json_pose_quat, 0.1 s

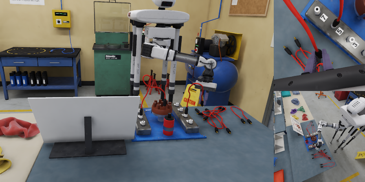R 761 135 133, 21 -16 -96, -60 -80 0, 16. Base. Camera 1870 -416 605, -93 14 -33, 14 99 4
{"arm": {"position": [0.761, 0.135, 0.133], "rotation": [0.041, 0.940, -0.313, 0.127], "gripper": 0.016}, "base": [0.000, 0.000, 0.000]}

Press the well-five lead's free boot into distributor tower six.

{"arm": {"position": [0.762, 0.075, 0.162], "rotation": [0.054, 0.948, -0.239, 0.202], "gripper": 0.000}}
